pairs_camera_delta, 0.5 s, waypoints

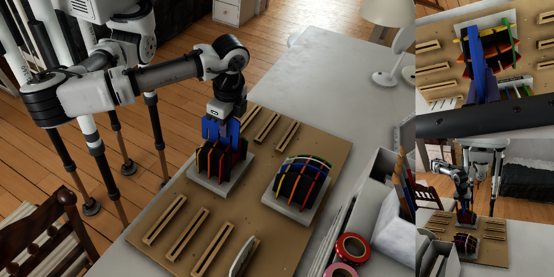R 46 -19 796, 1 68 73, 55 -61 57, 4. Base. Camera 773, 1 -68 -73

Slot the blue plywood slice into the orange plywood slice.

position x=+0 y=+17 z=+19 rotation rx=+0.3 ry=-0.2 rz=+0.3 grip=-4 | base forward=+0 left=+0 turn_left=+0.0
